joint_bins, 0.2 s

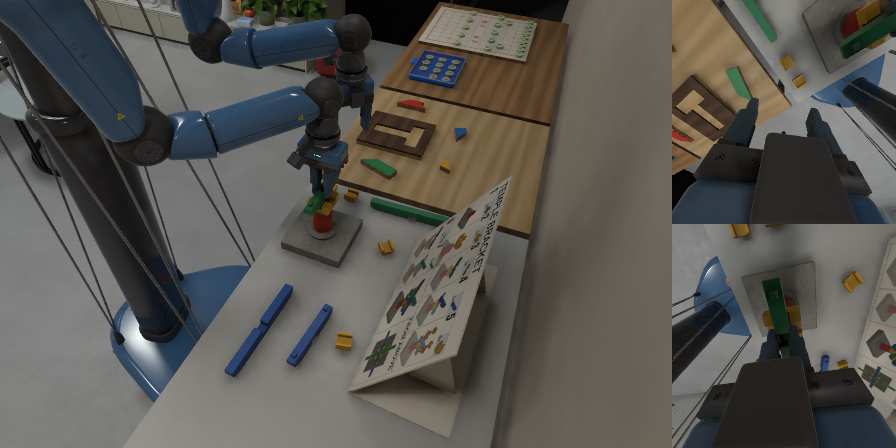R joints -38 9 87 0 -96 -41, 401 39 159, -1 0 -100, 98 -19 -1, 17. L joints 0 -2 107 0 -105 -56, 421 216 205, 0 0 -100, -82 -57 0, 70. Torso joints 839. Base. Camera 590 -707 842, -14 68 -72, 97 22 2

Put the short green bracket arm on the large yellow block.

128 128 125 128 131 128 24 128 128 128 128 128 128 189 128 128 128 128
